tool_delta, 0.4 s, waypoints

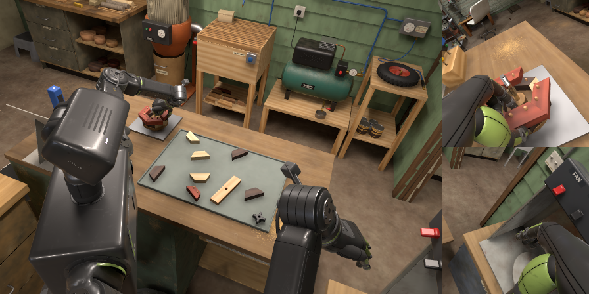R 251 561 313, 0 100 0, 98 0 19, 96, tips 15 -12 123, 21 106 124, 4 106 125, -13 107 122, -28 104 102. L -207 902 1205, 5 97 25, 93 4 -36, 13, tips 15 -28 124, 15 -67 125, 7 -45 63, -10 -43 56, -22 -42 51. Base. Camera 991, 5 67 74, 100 -7 0

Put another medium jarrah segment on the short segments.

R500500500 L498496508499500499487t501483495i502517495m500500500r500500500l501501500 B500500500
